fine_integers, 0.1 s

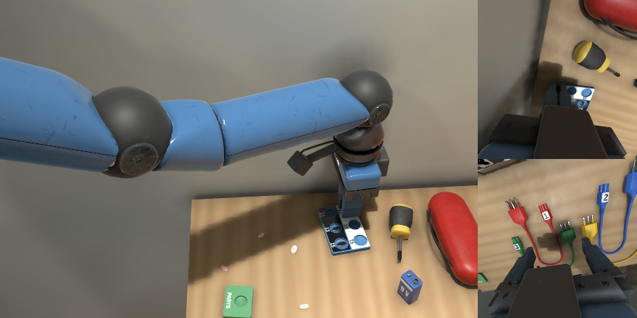R 529 44 65, 0 0 -100, 0 -100 0, 94. L 599 498 19, 0 1 -100, 17 -99 -1, 8. Camera 494 -90 737, -8 69 -72, 100 5 -6
52854,4364,6500,-31410,-5,-12,9400,59937,49767,1896,-31247,-2645,-23,794

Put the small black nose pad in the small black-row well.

52942,4429,6443,-31417,-4,2,9400,59861,49808,1555,-31331,-2652,19,0
